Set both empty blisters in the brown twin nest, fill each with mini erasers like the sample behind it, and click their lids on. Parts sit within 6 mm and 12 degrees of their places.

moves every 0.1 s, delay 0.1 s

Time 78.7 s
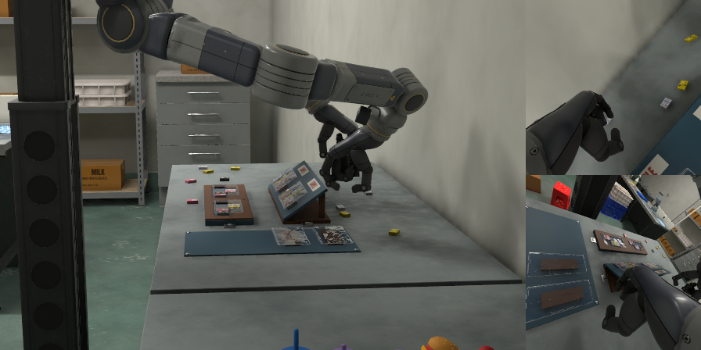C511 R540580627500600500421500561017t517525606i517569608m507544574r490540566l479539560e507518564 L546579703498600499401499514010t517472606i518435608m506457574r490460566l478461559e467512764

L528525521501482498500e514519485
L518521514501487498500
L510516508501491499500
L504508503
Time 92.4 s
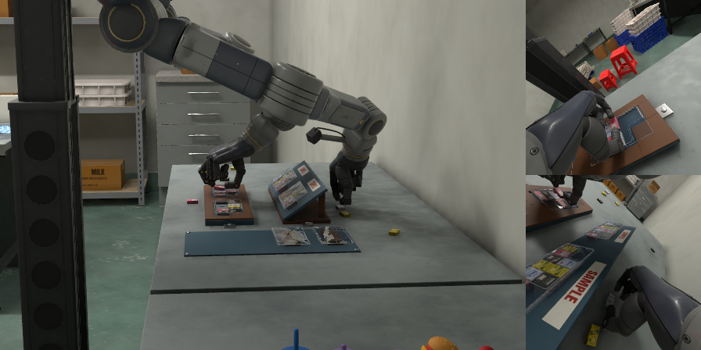C511 R541597672500600500480500598017t517525606i517569608m507544574r490540566l479539560e510527584 L472594700484598506598516508011t518472607i518436609m507455564r490459558l478459552e477516756

R499505499 L500501498499500490500
R499502500t500504500i500496500 L498502498498500485500t500498499i500504498r500499500
Rt500505500i500495500 L498501498498500490500t500499500i500502499
Lt500501500i500499500r500501500
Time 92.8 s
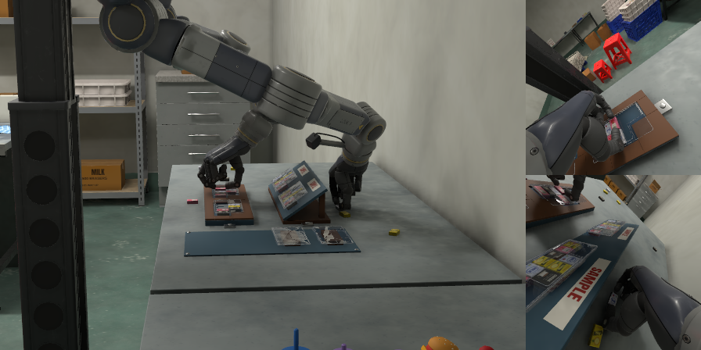C511 R541599672500600500481500598014t517526606i517567608m507544574r490540566l479539560e509528584 L472594699499600504600501508010t518471607i518436609m507455564r490458558l478459552e474515759

Ri501495500 Lt499503500i500498500r500501500
Rt500498500i500499500 L499500499500500500500t500504500i500496500
Rt500500499i500497499m500499499r500500499l500500499 Lt499504500i499495500m500501502r500500502l500501502
Rt500502498i500497498m500500497r500500497l500500497 Lt500502500m500501505r500500504l501502503
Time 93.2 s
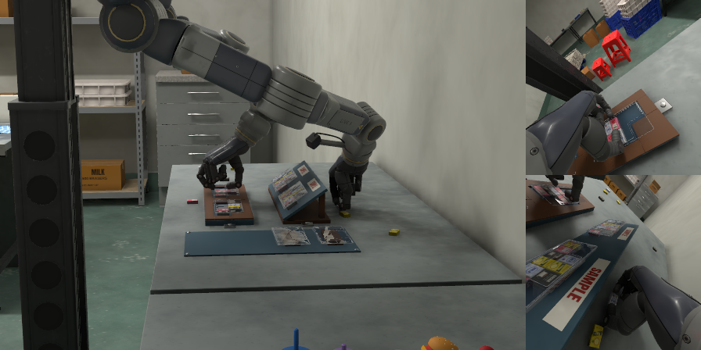C511 R541599672500600500481500598011t517528607i518564608m507544574r490540566l479539560e509528584 L472595699500600504600500508015t517475607i518433609m507455564r490459558l478459552e473515759

Rt501504499i501496498l501500497 L499499500m500501505
R499499499i501495498m500500497r500500497 L499498500i500499499m500500505r500500503l501501502
R499494499t500503499m500500497r500500497l501501497 L499495500i500500499m500500504r500500502l500501502
R500488499500499500500m500500497 L499492501500499500500t500495499i501505499m500500505r500501505l500500504
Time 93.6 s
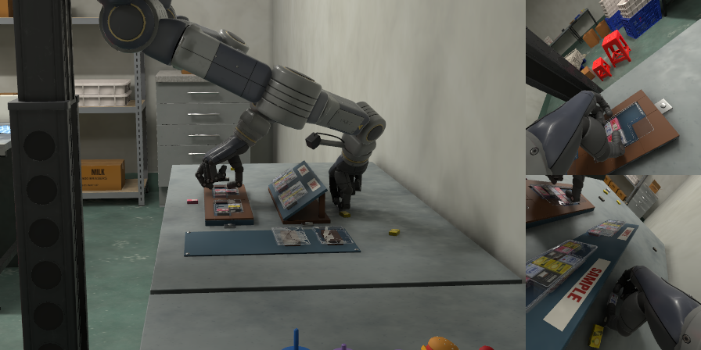C511 R541599672500600500481500598011t518528607i518564608m507544571r490540563l479539557e509528584 L472594699499600504600500508017t517476607i517430608m507456570r490459562l479461555e473515759

R503484500500496501500m500500497r500500497 L500492507500497500500t500497499i501503499m500500503r500500503
R506481501500493501500m500500497r500500497l500501498 L501493515500493499500t500497500i500503500r500500503l500500503e486489511
R504473502500487501500e508484514 L502493524500489499500t500500499i500501500l500500501
R499464500500482502500m500500497r499501498e509480514 L502493532500486500500t500498499i500503499m500500497r500500498l500500498
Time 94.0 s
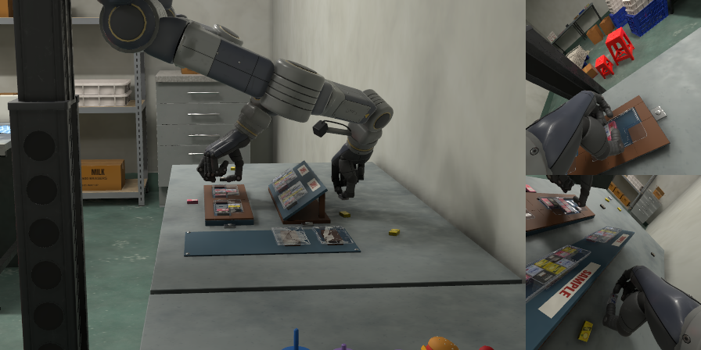C511 R543591672499600500472500596011t518528607i518564608m507544567r491540559l479540554e511525586 L473591704500600504599500516012t517473606i517434607m507456574r490460566l479461559e469511763

R483464495500480503500e506484504 L503494540500483499500t500502500i500501500m500500501r499500500l501500500
R467469491501478503500e503489494 L503494547500480499500t500499500i500503499m499500500r500500499l500500499
R458477487501477503500e501494491 L504495553499477499500t500499501i500499501m500500502r500500501l500500501
R454486486500477503500m500501500r500502499l500501499e499498491 L505496558499475499500t500498500i500501500
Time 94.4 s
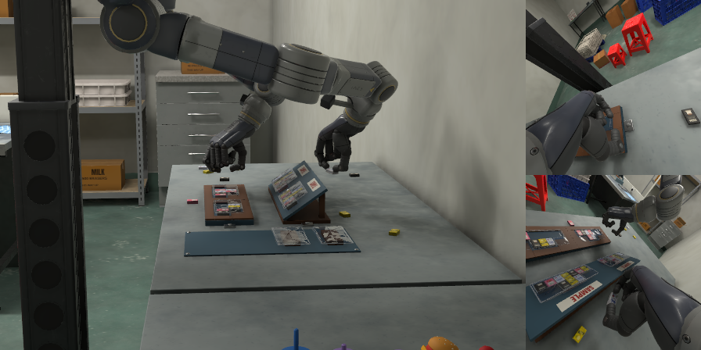C511 R533576670496600500443498582011t518528607i518564608m507544564r490541558l479541553e513518587 L474588723500600503590499543011t517472606i518436607m506457573r490460565l479461559e450505772

R452492486501477503500e498502492 L505498561500475500500i500499501m500500501
R451497486501477503500e498504494 L505499562500474500500
R451501485501477503500e497506494 L505499561500474499500
R451504485501477503500e497508497 L505500558500476499500
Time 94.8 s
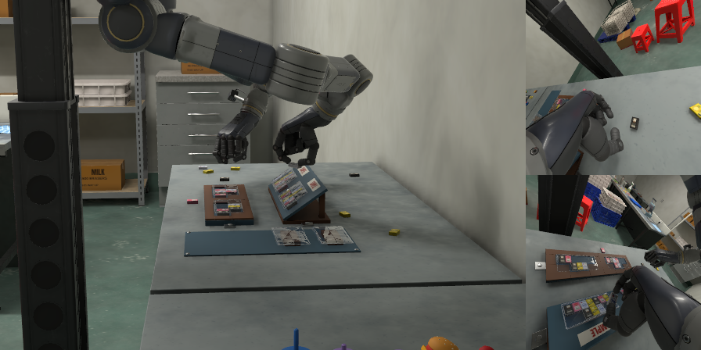C511 R512574664492600499418494557011t518528607i518564608m507545564r490542557l478542552e513518582 L477588751500600501566500575010t517471606i518435608m506457574r490460566l478461559e432502774

R452507486502477503500e497509500 L505502553500478500500
R452511486502477504500e497510502 L504503549500479500500
R454516486502477504500e496513505 L504503545501480500500
R457520488502478503500e496514508 L503504541501482500500
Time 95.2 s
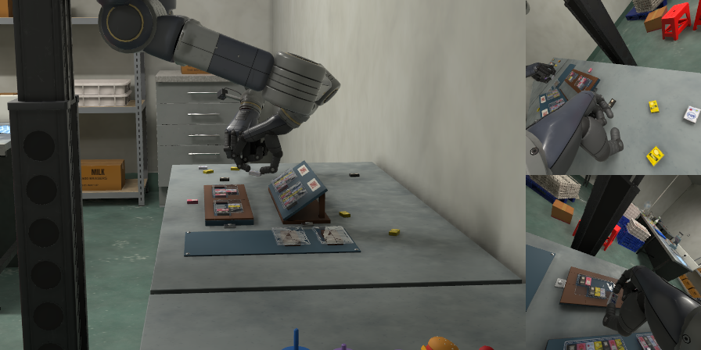C511 R491578658488599498404489524011t518528607i518564608m507545564r490542557l478542552e511522581 L479589775500600500537501593010t517471606i518435608m506457574r490460566l478461559e429504774

R464522490502481503500e496514510 L502504533501486499500
R474523492502484502500e496513511 L502505525501489499500
R484520494502488502500e497510510 L501503517500493500500
R491515497501492501500 L500502510500496500500
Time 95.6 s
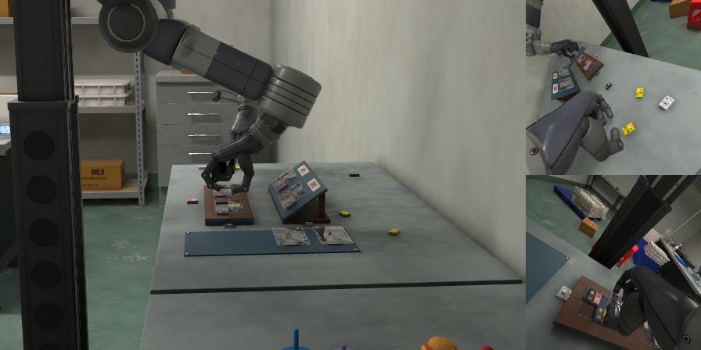C511 R477587654485599498401485496011t518528607i518564608m507545564r490542557l478542552e509528585 L480591789500600500517500599010t517471606i518435608m506457574r490460566l478461559e433508773

R496507498 L500501504501498500500
R499502499500499500500 L499500500501499500500
R499500499 L499499499
R499499499
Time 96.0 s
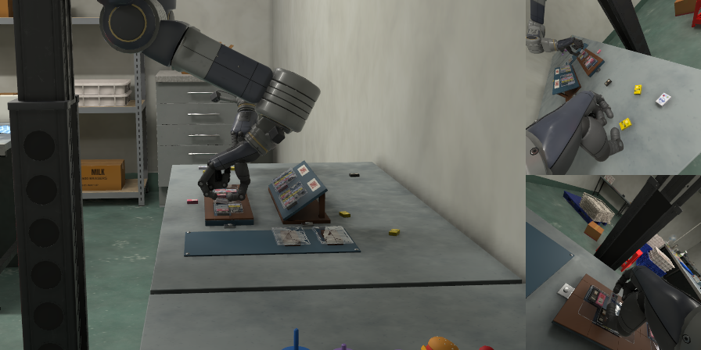C511 R476591654484599498402484491011t518528607i518564608m507545564r490542557l478542552e509530587 L480592791500600500514500599010t517471606i518435608m506457574r490460566l478461559e435510773

R499500499 L499499499
R499504499 L496504499
R499508499 L493509499500501500500
R499507500 L492511499
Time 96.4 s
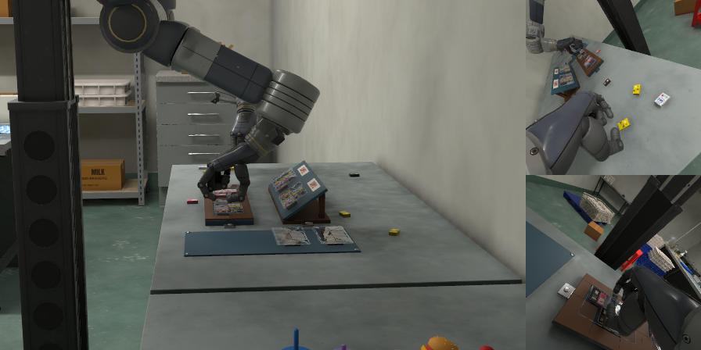C511 R475592654484599497402484491011t518528607i518564608m507545564r490542557l478542552e509530587 L479593791500600500514500599010t517471606i518435608m506457574r490460566l478461559e434510773

R500503500 L493511499500501500500
R501501499501500499500 L496509498
R502500499501500497500 L499507498
R501501497499500491500 L499504499
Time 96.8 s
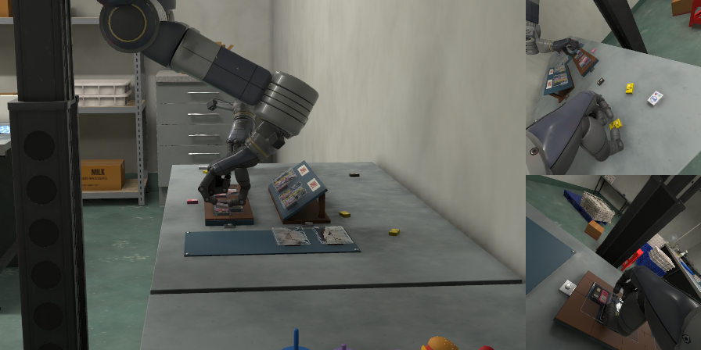C511 R476594654485599498402485491011t518528607i518564608m507545564r490542557l478542552e508531587 L477598791500600500515500599010t517471606i518435608m506457574r490460566l478461559e434513772

R498502496498500486500i500497499 L499502499t500496501i500504500
R497502497499500490500t500501500i500499500 Li500505500
R499500498499500496500t500499500i500501500 Lt500496500i500505500
R500500499t500497500i500502500e502496503 Lt500497500i501505500
